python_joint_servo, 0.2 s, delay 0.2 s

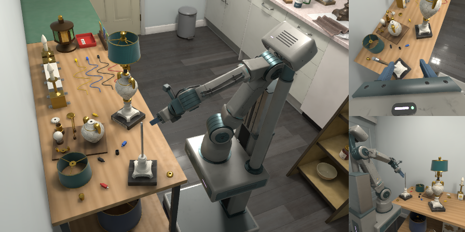R joints 15 -27 24 133 -29 58 81, 347 -40 330, 34 -53 -78, -86 -51 -3, 70. Torso joints 450. Base. Camera 658 859 1204, -29 -68 -67, -94 35 5
arm.servo_j([0.262, -0.470, 0.417, 2.320, -0.507, 1.010, 1.408])
arm.gripper.move(0.070)
torso.move(0.450)
base.move(0.000, 0.000, 0.000)

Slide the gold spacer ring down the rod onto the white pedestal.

arm.servo_j([0.284, -0.337, 0.162, 2.124, -0.542, 0.912, 1.088])
